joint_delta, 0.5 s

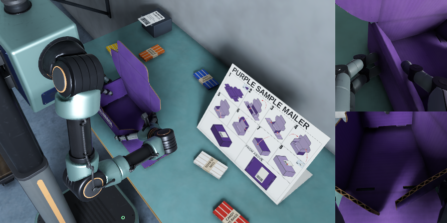R joints -22 13 101 72 -79 -7, 295 -106 23, 5 85 -53, 100 -6 0, 126, tips 0 -90 135, 12 81 141, -12 80 143. L joints -41 -3 124 40 -54 46, 312 105 52, 52 -53 -67, -51 -82 25, 33, tips 0 24 144, 12 -28 146, -12 -24 145. Torso joints 851. Base. Camera -157 -857 1150, 41 50 -77, 77 -63 0

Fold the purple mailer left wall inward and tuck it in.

R501499498499498498500t500521510i500485506m500481507 L499494502482500520467t500483495i500519496m500515497 B500500500
